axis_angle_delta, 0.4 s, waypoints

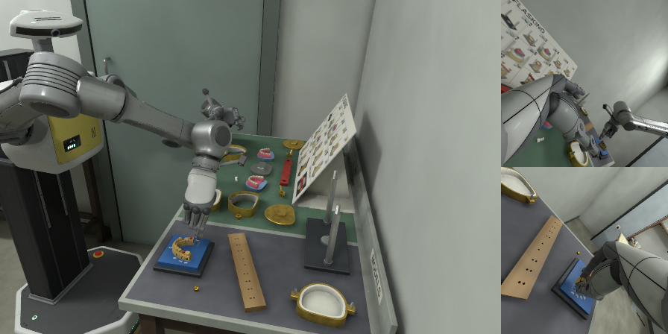R 671 -269 68, -16 -4 -99, 21 -98 0, 1, tips 17 39 134, 17 63 136, 7 48 68, -11 47 60. L 570 163 193, 3 -100 -2, -99 -2 -17, 104, tips 9 10 133, 25 -112 135, 7 -113 135, -11 -113 131. Camera 952 -893 587, -22 87 -45, 96 27 4

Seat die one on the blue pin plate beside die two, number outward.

right position: -0.2 0.1 -1.0; rotation: 0.25 0.97 -0.08 0.6; gripper: 0.0; thumb: 0.1 1.1 -0.4; index: 0.2 -1.1 -0.4; middle: 0.0 0.0 0.0; ring: 0.0 -0.1 0.0
left position: 0.0 0.0 0.0; rotation: 0.93 -0.35 0.12 0.1
